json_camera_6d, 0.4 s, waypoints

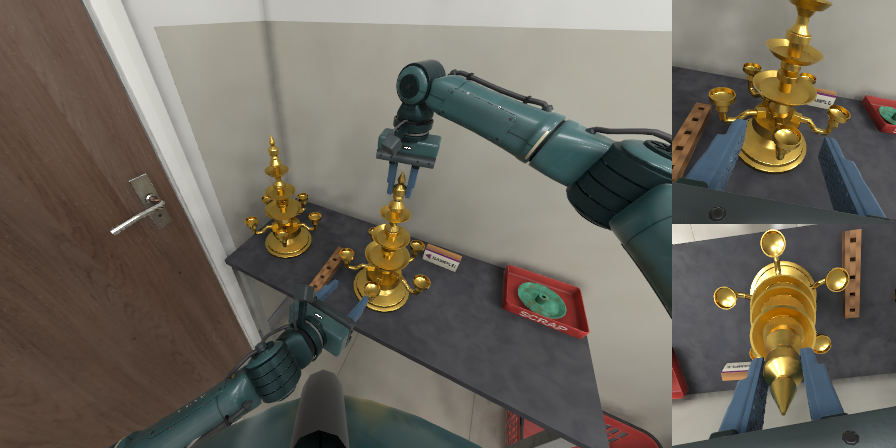R 140 -75 555, 0 75 66, -92 -25 29, 28. L 24 146 525, 54 -30 79, 83 36 -43, 62. Base. Camera 662, 0 -76 -65
{"right": {"position": [0.140, -0.075, 0.555], "rotation": [-0.387, 0.605, -0.696, -0.922, -0.254, 0.292], "gripper": 0.028}, "left": {"position": [0.024, 0.146, 0.525], "rotation": [0.157, -0.881, -0.446, 0.827, 0.364, -0.428], "gripper": 0.062}, "base": [0.000, 0.000, 0.000]}

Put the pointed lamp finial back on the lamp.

{"right": {"position": [0.140, -0.071, 0.556], "rotation": [-0.967, 0.167, -0.193, -0.255, -0.626, 0.737], "gripper": 0.000}, "left": {"position": [0.025, 0.144, 0.524], "rotation": [0.159, -0.879, -0.449, 0.826, 0.367, -0.427], "gripper": 0.062}, "base": [0.000, 0.000, 0.000]}
